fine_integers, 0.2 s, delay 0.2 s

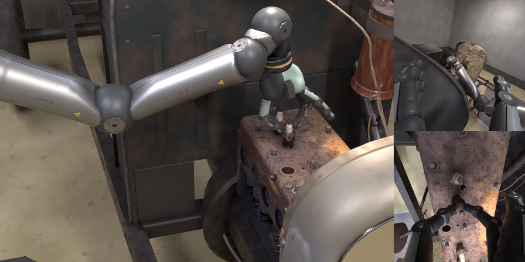R 740 -259 105, 21 0 -98, 98 3 21, 14, tips 0 -16 143, 23 87 141, 0 16 147, -23 88 139. L 466 34 484, 54 -84 -11, -82 -55 16, 126, tips 0 76 145, 23 -74 147, 0 -74 147, -23 -74 147. Camera 291 -1276 782, 20 82 -53, 97 -25 -1
73985,-25943,10476,20719,21432,2225,1384,0,-1569,14321,2303,8672,14090,0,1585,14694,-2303,8816,13944,46564,3422,48431,17447,-7751,14312,12610,0,7575,14485,2303,-7410,14652,0,-7410,14652,-2303,-7410,14652

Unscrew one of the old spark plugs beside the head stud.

74030,-26053,10607,28558,10763,3102,1137,0,-1629,14537,2303,10278,12886,0,1226,14677,-2303,10241,12927,46543,3387,48441,17451,-7760,14317,12610,0,7576,14485,2303,-7410,14652,0,-7410,14652,-2303,-7410,14652
